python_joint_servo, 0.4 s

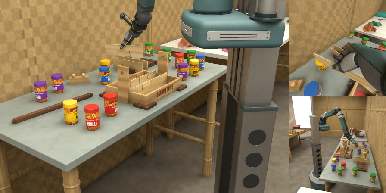R joints 65 61 96 -24 57, 372 -570 183, 61 -10 -79, -29 -95 -11, 0, tips 15 38 125, 20 51 122, 4 52 123. Torso joints 829. Base. Camera 327 1112 572, -4 -93 -37, -100 4 -1
arm.servo_j([1.127, 1.066, 1.684, -0.411, 1.003])
arm.gripper.move(0.000)
arm.move_thumb(0.015, 0.038, 0.125)
arm.move_index(0.020, 0.051, 0.122)
arm.move_middle(0.004, 0.052, 0.123)
torso.move(0.829)
base.move(0.000, 0.000, 0.000)

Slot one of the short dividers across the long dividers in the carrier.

arm.servo_j([1.138, 1.042, 1.752, -0.453, 1.008])
arm.move_thumb(0.019, 0.066, 0.113)
arm.move_index(0.020, 0.034, 0.112)
arm.move_middle(0.005, 0.044, 0.118)
base.move(0.000, 0.000, 0.001)
